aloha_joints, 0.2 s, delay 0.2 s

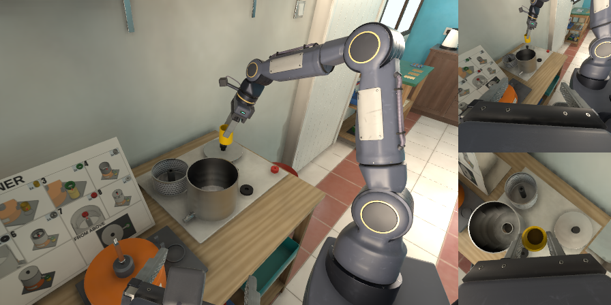R joints 23 19 -13 85 9 51 122, 494 -470 230, 39 11 -91, 28 -96 0, 47. L joints 3 -2 -2 115 46 70 65, 364 103 368, 12 -88 -47, -99 -6 -14, 110. Torso joints 505. Base. Camera 303 266 689, 19 -79 -59, -96 -27 5
[0.053, -0.036, -0.034, 2.000, 0.795, 1.221, 1.133, 1.00, 0.399, 0.325, -0.226, 1.485, 0.157, 0.884, 2.121, 0.43, 0.505, 0.000, 0.000, 0.000]

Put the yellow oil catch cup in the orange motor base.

[0.053, -0.038, -0.034, 2.001, 0.795, 1.222, 1.133, 1.00, 0.264, 0.369, -0.123, 1.445, 0.067, 0.932, 2.189, 0.39, 0.505, 0.000, 0.000, 0.000]
